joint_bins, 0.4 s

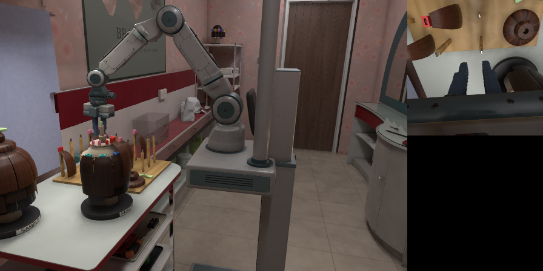R joints 0 30 11 103 -8 45 108, 568 72 1026, 5 0 -100, -100 5 -5, 22. Torso joints 597. Base. Camera -76 1142 1355, 19 -94 -27, -98 -20 2

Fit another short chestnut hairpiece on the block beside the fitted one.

145 164 123 86 128 131 103 50 128 128 128 128
